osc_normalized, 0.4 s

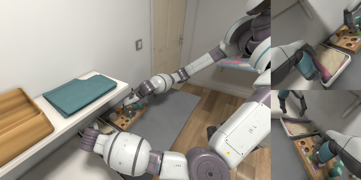R 756 122 82, 8 -1 -100, 98 15 8, 3, tips 22 44 153, 30 65 153, 5 71 155. L 885 377 95, 15 -14 -98, -71 67 -20, 74, tips 21 -10 153, 30 -105 155, 5 -105 154. Base. Camera 474 752 755, 27 -78 -57, -96 -27 -9

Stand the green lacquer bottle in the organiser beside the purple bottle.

[0.001, 0.000, -0.023, 0.000, 0.000, 0.000, 1.00, 0.002, -0.008, 0.002, 0.000, 0.000, 0.000, -0.002, 0.009, 0.001, 0.000, 0.000, 0.000, 0.000, 0.000, 0.000, -0.25, 0.000, 0.000, 0.000, 0.000, 0.000, 0.000, 0.000, 0.000, 0.000, 0.000, 0.000, 0.000]
